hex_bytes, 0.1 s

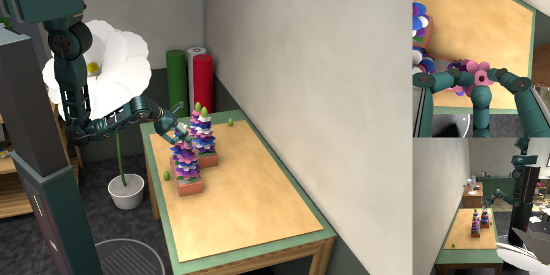R -90 741 1085, 60 79 -8, -2 -8 -100, 23, tips 0 -19 142, 16 9 156, 19 -11 99. Base. Camera 1731, -1 55 84, 100 1 0

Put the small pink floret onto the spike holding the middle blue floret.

7F37FF81680381C807F1D800800800800800800800800800800800800
